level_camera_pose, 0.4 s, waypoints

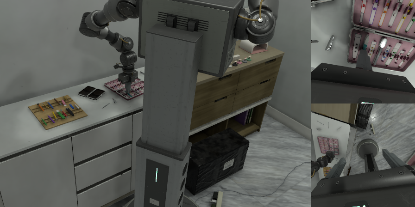R 312 556 1660, 0 100 0, 91 0 -41, 110. L -101 1029 1720, 0 100 0, 72 0 70, 0. Base. Camera 1828, 3 54 84, 100 -6 0
R578639665500600500591500459110 L475757680500600500572500570000 B500500500

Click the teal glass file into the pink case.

L475759680500600500572500570000 B500500499
